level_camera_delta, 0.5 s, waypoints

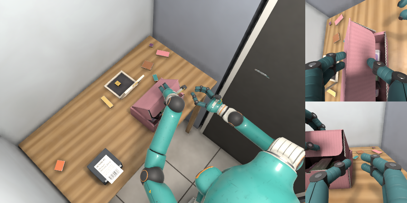R 249 1092 642, -75 6 66, 66 0 75, 19, tips 0 -18 145, 12 18 147, -12 18 147. L 104 1054 614, -5 74 67, 63 54 -56, 42, tips 0 31 145, 12 -28 146, -12 -30 146. Base. Camera 2023, 2 88 47, 100 -3 0

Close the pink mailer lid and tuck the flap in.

R501500500500500500501t500500500i500500500m500501500 L503507497504500505499t500500501i500501500m500502500 B500500500
